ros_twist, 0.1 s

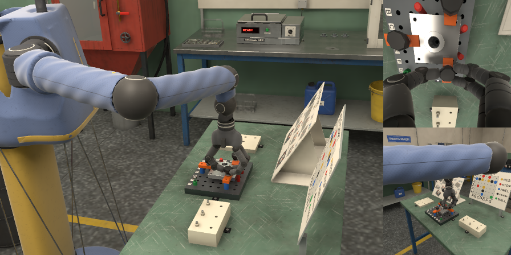R 749 -197 79, 1 -1 -100, 98 -20 1, 24, tips 0 -25 159, 15 22 159, -15 21 160. Base. Camera 871 -1677 945, -15 90 -42, 99 14 -6

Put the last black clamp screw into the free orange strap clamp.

twist: {linear: {x: 0.004, y: -0.012, z: -0.002}, angular: {x: 0.01, y: 0.00, z: 1.30}}
gripper: {position: 0.030}
thumb: {thumb_x: 0.000, thumb_y: -0.017, thumb_z: 0.003}
index: {index_x: 0.000, index_y: 0.000, index_z: 0.000}
middle: {middle_x: 0.000, middle_y: 0.009, middle_z: 0.002}
cmd_vel: {linear: {x: 0.000, y: 0.000}, angular: {z: 0.00}}
